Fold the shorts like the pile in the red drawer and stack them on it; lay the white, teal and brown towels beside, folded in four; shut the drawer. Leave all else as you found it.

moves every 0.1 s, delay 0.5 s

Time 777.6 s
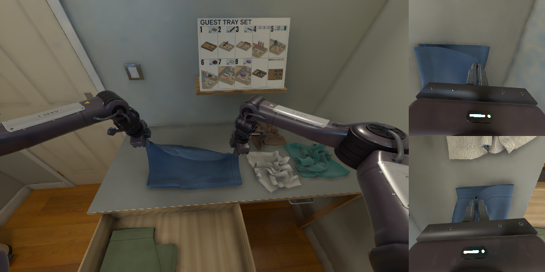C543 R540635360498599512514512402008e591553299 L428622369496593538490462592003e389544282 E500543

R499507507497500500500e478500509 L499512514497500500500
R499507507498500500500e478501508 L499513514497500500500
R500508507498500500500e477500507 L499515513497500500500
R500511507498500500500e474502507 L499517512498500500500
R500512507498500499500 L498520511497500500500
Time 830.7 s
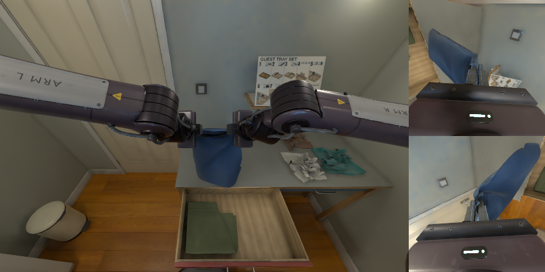C543 R524585349482567572501574432007e608534284 L490585348516567572500427568004e414503282 E500543

R491506480499500500500e488483503 L491506480499500500500
R491506480498500500500e486482503 L491506481
R492508481e486483503 L492508482498500500500
R495512487497500500500e491493503 L495512486496500500500
R498515491495500500500e497504504 L498516491495500500500
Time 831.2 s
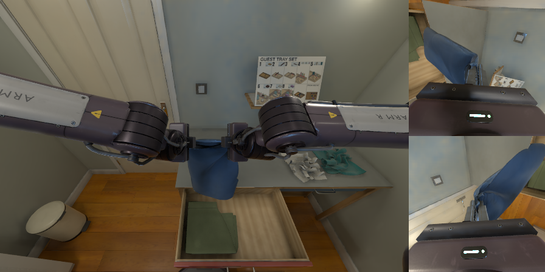C543 R519589339482568571501572431007e603529286 L486589338517568571499428569004e410503279 E500543

R500517494494500500500e500508504 L501517494495500501500
R502517494494500500500 L501517494495500501500
R502517493495500500500 L501518493494500500500
R500516492495500500500 L500517492494500500500
R499517491495500500500 L499517492495500500500
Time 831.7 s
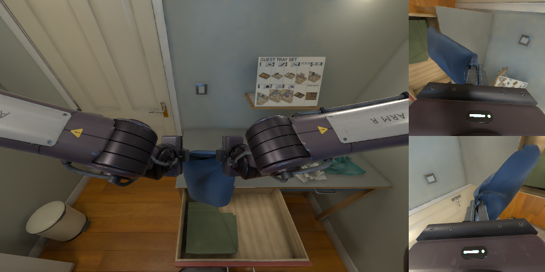C543 R515594330482571568501570428007e597521289 L482594330517571569499431572004e408504278 E500543

R499515492495500500500 L500515493495500500500
R500509495 L500509495
L500502497499500500500
L500499498
hold
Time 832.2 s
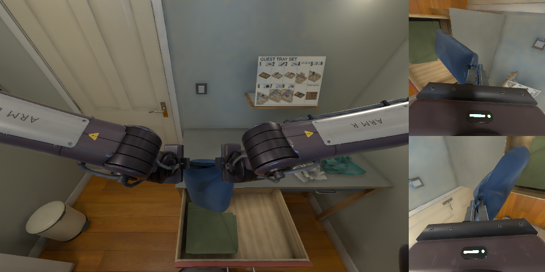C543 R515604327482578560501561421007e596525290 L481604326516578560499439579004e408508282 E500543

hold
L500499499
R500499500 L501499500
hold
hold
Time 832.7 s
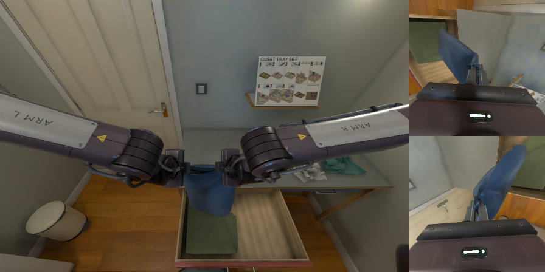C543 R515609325482581557501558418007e597528291 L482609325517581556499443582004e409510284 E500543

R500499499
hold
hold
hold
hold
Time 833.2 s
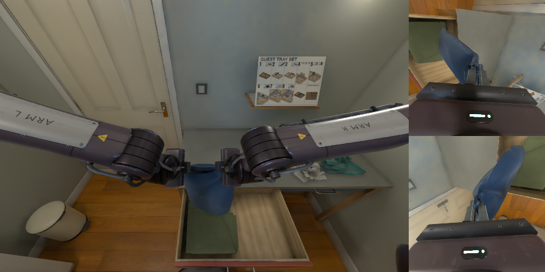C543 R515609325482581557501558418007e597528291 L482609325517581556499443582004e409510284 E500543

hold
hold
hold
hold
hold
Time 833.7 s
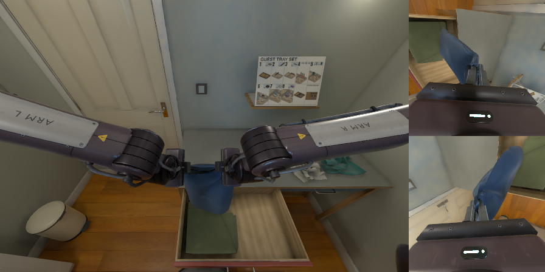C543 R515609326482580557501558418007e597528291 L482609325517581556499443582004e409510284 E500543

hold
hold
hold
hold
hold
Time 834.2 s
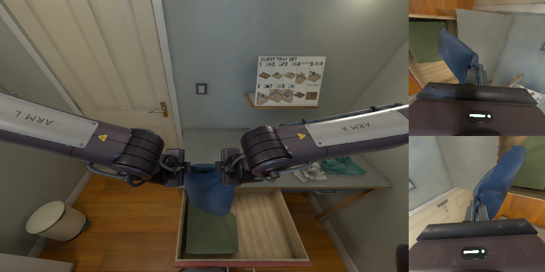C543 R515609326482581557501558418007e597528291 L482609325516581556499443582004e409510284 E500543

hold
hold
hold
hold
hold
